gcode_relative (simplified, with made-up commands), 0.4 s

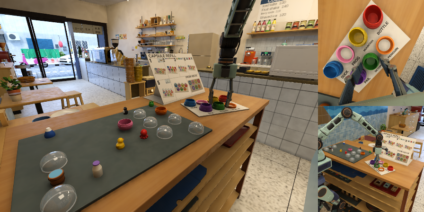R 440 -380 43, 0 0 -100, -84 -53 0, 63. Base. Camera 135 303 272, 69 -63 -35, -67 -74 1

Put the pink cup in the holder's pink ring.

G91 G1 X11.1 Y40.2 Z34.6 A0.0 B-0.1 C4.1 S69.4
